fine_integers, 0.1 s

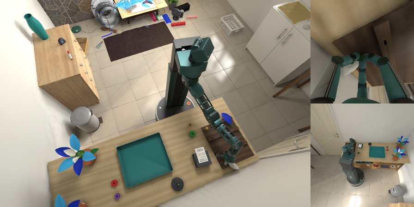R 696 221 32, 11 17 -98, -73 69 4, 6, tips 0 -16 153, 8 5 153, -8 5 153. Base. Camera 731 -372 1478, -40 6 -92, 16 99 -1
69631,22059,3194,-11713,27279,1662,635,0,-1562,15310,823,475,15264,-806,465,15265,0,0,0

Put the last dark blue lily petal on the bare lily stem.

69645,22070,4296,-11713,27280,1664,0,0,-700,14935,603,364,15155,-451,263,15083,1,0,-2
